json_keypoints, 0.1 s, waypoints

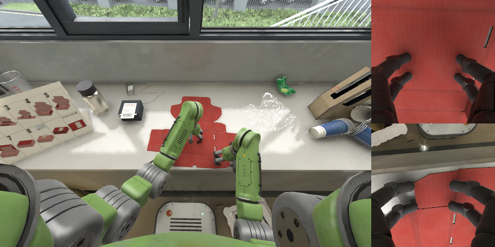R 356 -196 4, 0 13 -99, 3 99 13, 48, tips 18 -34 131, 18 31 131, -18 31 131, -18 -33 131. L 483 -21 18, 1 -1 -100, 3 100 -1, 70, tips 18 44 147, 18 -43 147, -18 -45 147, -18 46 147. Base. Head 1 56. Camera 98 0 739, 56 1 -83, 2 -100 0
{"right": {"points": [355.8, -211.6, 123.2, 355.2, -230.3, -0.2, 357.5, -162.5, 8.5], "thumb": [18.4, -33.6, 131.4], "index": [18.4, 30.8, 131.1], "middle": [-18.4, 31.2, 130.9], "ring": [-18.4, -33.0, 131.0]}, "left": {"points": [480.9, -19.7, 137.8, 484.1, 24.7, 17.5, 481.0, -65.8, 18.1], "thumb": [18.1, 43.6, 146.7], "index": [18.4, -42.9, 146.8], "middle": [-18.4, -45.0, 146.8], "ring": [-18.4, 45.7, 146.8]}, "base": [0.0, 0.0, 0.000], "head": [0.017, 0.979]}

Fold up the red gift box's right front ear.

{"right": {"points": [357.0, -223.0, 132.1, 357.3, -225.1, 7.8, 359.4, -162.0, 23.8], "thumb": [18.4, -30.9, 130.5], "index": [18.4, 30.7, 131.2], "middle": [-18.4, 31.4, 130.1], "ring": [-18.4, -29.9, 130.0]}, "left": {"points": [481.4, -16.9, 125.0, 483.0, 29.5, 4.3, 479.5, -67.2, 5.8], "thumb": [18.5, 43.9, 146.8], "index": [18.4, -47.6, 148.3], "middle": [-18.4, -44.7, 147.1], "ring": [-18.4, 40.2, 148.2]}, "base": [-0.2, 0.4, 0.000], "head": [0.026, 0.977]}
